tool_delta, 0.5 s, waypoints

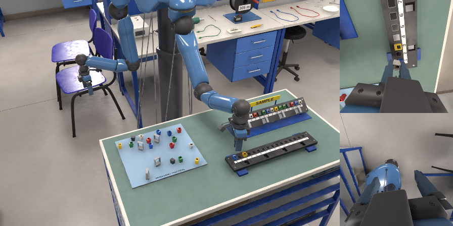R -572 1155 1724, 0 100 0, -53 0 85, 94. L 294 1053 1059, 3 100 -6, 4 -6 -100, 20. Base. Camera 1148, -2 62 78, 100 3 0

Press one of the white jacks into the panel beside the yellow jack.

R500500500 L564492515507498462480 B500500500
